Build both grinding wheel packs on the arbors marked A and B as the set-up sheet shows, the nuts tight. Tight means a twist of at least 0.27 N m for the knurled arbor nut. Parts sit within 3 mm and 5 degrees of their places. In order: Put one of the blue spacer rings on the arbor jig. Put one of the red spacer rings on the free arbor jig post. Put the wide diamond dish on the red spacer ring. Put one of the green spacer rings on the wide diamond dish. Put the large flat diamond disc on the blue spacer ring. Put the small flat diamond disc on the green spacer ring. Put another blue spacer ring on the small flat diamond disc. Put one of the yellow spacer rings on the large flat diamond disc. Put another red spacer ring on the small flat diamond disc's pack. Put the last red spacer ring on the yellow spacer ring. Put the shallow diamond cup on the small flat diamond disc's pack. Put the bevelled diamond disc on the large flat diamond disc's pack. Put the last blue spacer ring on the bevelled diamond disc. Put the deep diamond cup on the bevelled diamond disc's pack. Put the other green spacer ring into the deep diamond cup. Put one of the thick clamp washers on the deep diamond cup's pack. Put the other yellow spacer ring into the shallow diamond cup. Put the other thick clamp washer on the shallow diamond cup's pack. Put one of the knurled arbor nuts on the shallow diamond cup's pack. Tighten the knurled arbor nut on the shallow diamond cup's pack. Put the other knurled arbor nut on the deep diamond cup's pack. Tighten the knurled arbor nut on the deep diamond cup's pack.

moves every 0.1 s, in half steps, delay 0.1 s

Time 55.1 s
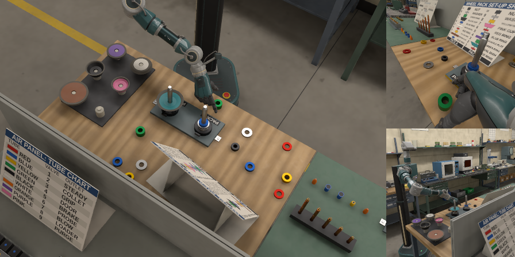C559 R535901536550587497494501400071t516487623i515602625m506544578r490540570l478539564e447832605

R512510500t500508502i500493501
R524524499t500513501i500489500
R526532497498500500500t500512500i500493499
R516530498t500509498
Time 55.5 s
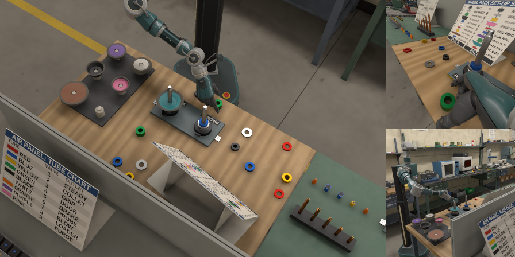C559 R538905535550587498494501400054t516498625i515591627m506544575r490540567l479540559e449834604

R506526500t500509493i500494490
R502522502t500512485i500489483
R502514502t501510493i500494496m500500499
Rt500507498i501495499m500500498r500501498l500500499
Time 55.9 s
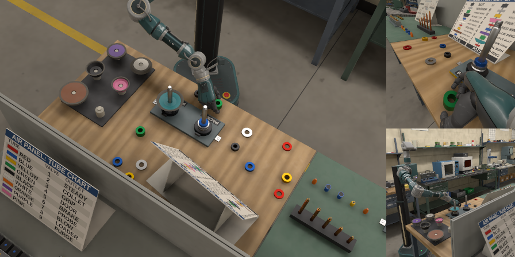C559 R539909534550586496494499400034t516512614i515580613m506544574r490540567l479540559e452838604

Rt500510496i501490496m500500497r500500497l500500497
Rt500511494i502487491m500500497r500500497
Rt500508495i501493495m500500497r500500497l501500498
Rt500498495i500505497m500500503r500500502l500500502
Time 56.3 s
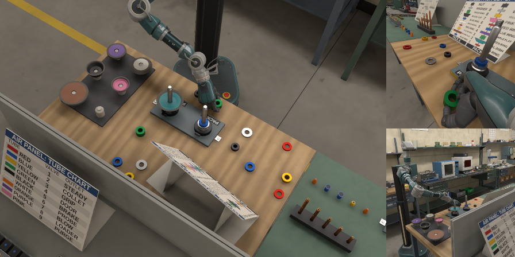C559 R539910535550587496494499400022t517520611i517570610m506544570r490540563l479540557e452838604

Rt499493497i499510498r500500502l500500502
Rt499492497i499511498
Rt499495500i499505500m500500505r500500501l500500501
Rt500501499i500499499m500500506l500499501
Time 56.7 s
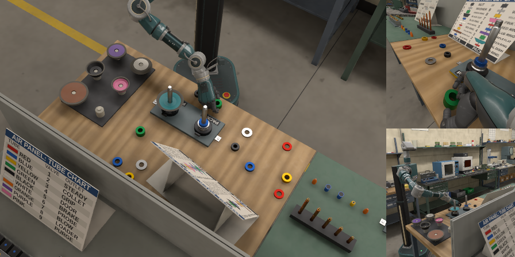C559 R539909535550587496494499400033t516514607i516581608m506544571r490540565l478540558e452838604

Rt501506499i501493500m500500504
Rm500500502
Rt500505499i500495500
Rt500504500i500495500m500501502
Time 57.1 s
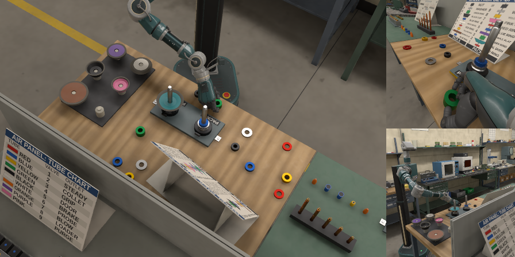C559 R539909535550587496494499400025t517519607i517575608m506543572r490540566l478539559e452838604

Rt500501500i501495500m500501502
Rt500498500i501495500
Rt500500499i500499499
Rt500504499i500497498m500501500r500501498l501501499
